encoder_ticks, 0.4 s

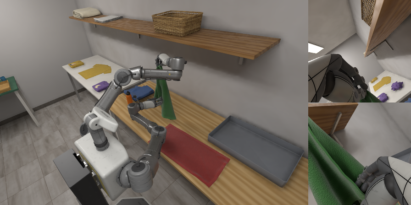R joints 80 -13 -74 60 -15 -114 168, 681 225 326, 97 16 -18, 20 -96 21, 37, tips 14 24 134, 25 77 135, 6 78 135, -11 78 132. L joints 137 25 -126 64 83 -115 107, 710 193 626, 13 65 -75, -14 -73 -67, 0, tips 19 -50 132, 27 -61 136, 6 -61 135, -11 -54 132. Torso joints 693. Base. Camera -118 -634 1131, 53 61 -58, 70 -70 -9
2959,1902,1210,2735,1874,756,3964,37,14,24,134,25,77,135,6,78,135,-11,78,132,3602,2333,610,2776,2991,735,3270,0,19,-50,132,27,-61,136,6,-61,135,-11,-54,132,693,0,0,2048

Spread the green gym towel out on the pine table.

2992,1916,1175,2713,1941,778,4000,37,14,24,134,25,77,135,6,77,135,-11,78,132,3601,2334,610,2778,2992,734,3273,0,21,-74,119,22,-42,128,6,-51,130,-11,-54,132,694,0,0,2048
